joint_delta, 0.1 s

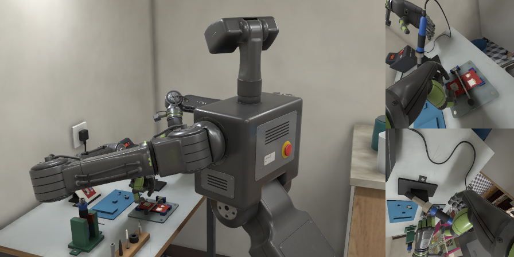R joints 69 37 -63 84 -65 102 -39, 432 -91 130, -30 90 -31, -42 -42 -80, 65, tips 15 7 124, 21 87 126, 4 87 125, -12 87 122, -28 90 109. L joints 76 53 -93 121 86 -46 -6, 357 86 32, -13 -4 -99, -30 95 0, 17, tips 17 -24 107, 17 -68 108, 6 -44 69, -10 -41 61, -22 -40 55. Torso joints 343. Base. Camera -571 893 657, 63 -71 -30, -75 -66 -1

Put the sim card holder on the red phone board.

R500500500499500500499501t500500500i500499500m500500500r500499500l500500500 L510463521432619446332499t500499500i499500500m500500504r500500502l500500502 B500500500
